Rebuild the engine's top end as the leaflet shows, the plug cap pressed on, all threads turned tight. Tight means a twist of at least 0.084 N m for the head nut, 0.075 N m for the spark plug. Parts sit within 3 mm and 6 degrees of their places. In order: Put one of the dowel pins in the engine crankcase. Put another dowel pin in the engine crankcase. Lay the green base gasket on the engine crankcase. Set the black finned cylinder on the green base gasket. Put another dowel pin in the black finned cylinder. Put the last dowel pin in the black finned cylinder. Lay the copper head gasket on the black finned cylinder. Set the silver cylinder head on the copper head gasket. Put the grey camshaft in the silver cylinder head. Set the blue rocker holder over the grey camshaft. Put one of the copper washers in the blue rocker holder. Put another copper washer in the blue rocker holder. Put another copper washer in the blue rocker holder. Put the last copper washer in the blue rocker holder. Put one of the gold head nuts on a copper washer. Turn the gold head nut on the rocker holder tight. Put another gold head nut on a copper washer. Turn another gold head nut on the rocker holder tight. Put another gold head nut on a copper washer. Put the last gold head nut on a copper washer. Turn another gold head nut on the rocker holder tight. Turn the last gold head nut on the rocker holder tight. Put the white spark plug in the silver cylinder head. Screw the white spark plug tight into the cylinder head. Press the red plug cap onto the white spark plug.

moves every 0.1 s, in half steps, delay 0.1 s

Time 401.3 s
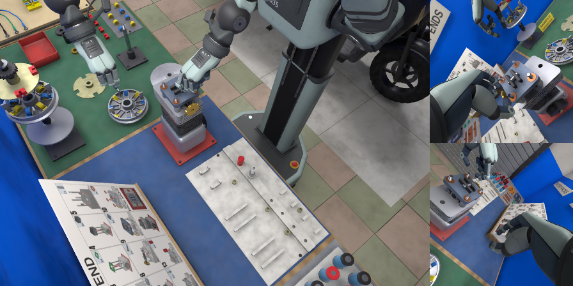C561 R442648373500600500560500420011t513523605i513556606m505537563r492533556e471592449 L492656376501600499580500559015t514480591i514442591m505463562r492466555e556566363

L504498500i500500501
Lt500502503i499497505
Lt500510511i498488512
Lt501521513i498477512
Lt501524509i500477507
Lt499520503i501483501
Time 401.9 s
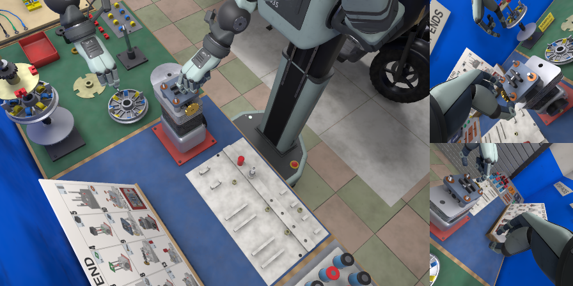C561 R442648373500600500560500420011t513523605i513556606m505537563r492533556e471592449 L493656376501600499580500559031t514490601i512428603m505463562r492466555e556566362

Lt498511500
Lt498506499
Li500498499
hold
L502496501t500498501i500502501
L504478500t500495501i500504500
L505462498t500491501i500507500e521492490
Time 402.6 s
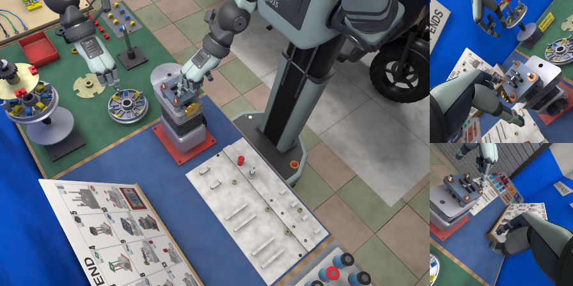C561 R442648373500600500560500420011t513523605i513556606m505537563r492533556e471592449 L493656376501600499580500559059t513510603i513415605m505463562r492466555e556566362

L511470492500504500500t500489501i500509500
L518488482500508500500t500490500i500510500
L525506470500512500500t500494499i500511500
L530518464502514501500t500495499i500511500
L533520463502514501500t500493500i500511500
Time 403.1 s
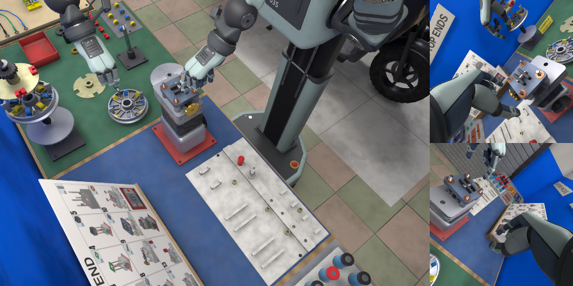C561 R442648373500600500560500420011t513523605i513556606m505537563r492533556e471593449 L496651372501600499583500555038t513496605i513429605m505463562r492466555e564565357

L531520466500514500500t500490500i500510500
L527518469500514500500t500490500i500505500
L526520471500512500500t500491500i500504500
L525526474500510500500t500498500i500501500
L522536475500510500500t500497499i501507499
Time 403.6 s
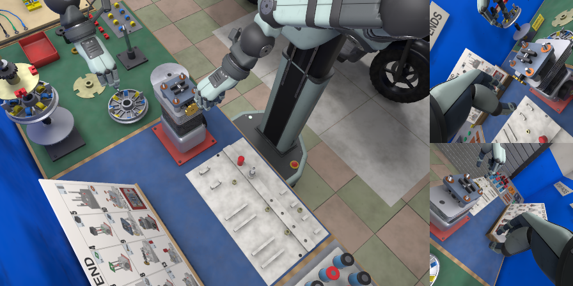C561 R442648373500600500560500420011t513523605i513556606m505537563r492533556e471592449 L503657363500600500590500544020t513485605i513441605m505463562r492466555e574571345

L526556468500512500500t500499500i500501500
L531576462500514500500t500495500
L536586458500516500500t500496500i500502500e541586438
L538590457499518502500t499499500i499499500
L539592455499518502500t499499500
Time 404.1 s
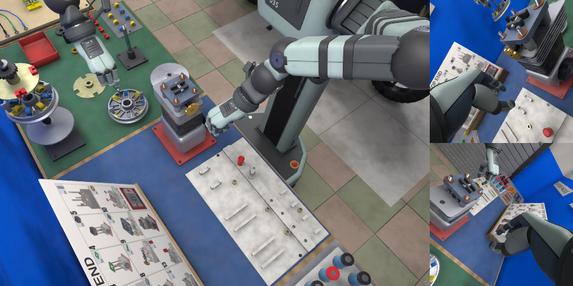C561 R442648373500600500560500420011t513523605i513556606m505537563r492533556e471593449 L510673354500600501595499532014t513480605i513444605m505463562r492466555e582585332

L538590457500518500500
L538588457500518500500t500499500i500499500
L535586459498518499500
L529574466498516499500
L522554475500512500500
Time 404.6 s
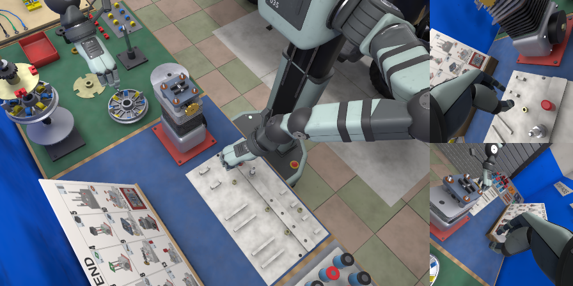C561 R442648373500600500560500420011t513523605i513556606m505537563r492533556e471592449 L520698341500600501599500517014t512479605i513443605m505463562r492466555e597606323

L513528489
L505506498499502502500
L501498503
hold
L500500504500502500500
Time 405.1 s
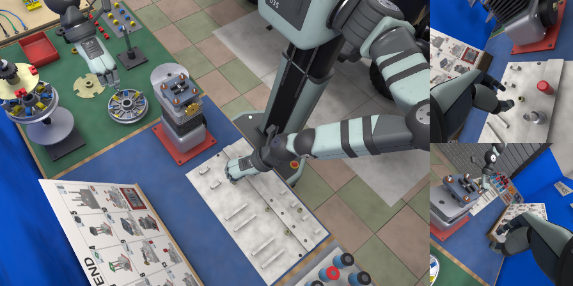C561 R442648373500600500560500420011t513523605i513556606m505537563r492533556e471592449 L523705337499600501599500511014t512479605i513442605m505463562r492466555e600611323

L501510503500510500500
L501524503500520500500
L501532503498526499500
L502534501498526499500
L501534503500520500500
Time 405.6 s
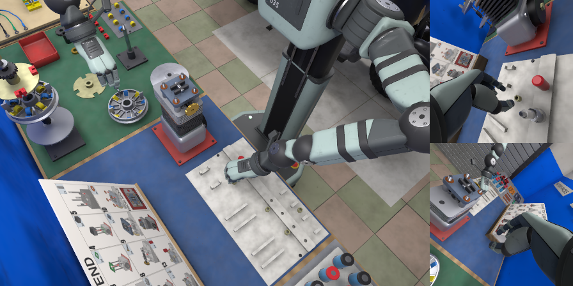C561 R442648373500600500560500420011t513523605i513556606m505537563r492533556e471593449 L523710338500600501600500499014t512479605i513442605m505463562r492466555e597613322

L501532503500512500500
L501528503e485522499
L501522503e494520499
L503512504e491512500
Le496504500
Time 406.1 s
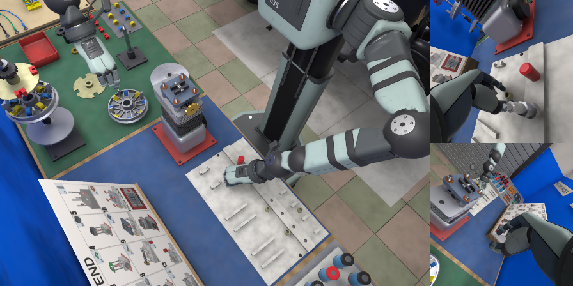C561 R442648373500600500560500420011t513523605i513556606m505537563r492533556e471593449 L522719338500600501599500489014t512479605i513442605m505463562r492466555e594618322

hold
hold
hold
hold
L499498502
L498498504
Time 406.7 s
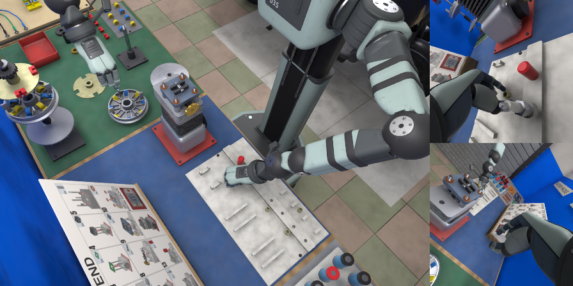C561 R442648373500600500560500420011t513523605i513556606m505537563r492533556e471592449 L523719338500600501599500489014t512479605i513442605m505463562r492466555e594618322

L498498504
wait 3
Lt500496500i500503500
Lt500495500i500505500
Lt500495500i500505500
Lt500495500i500505500
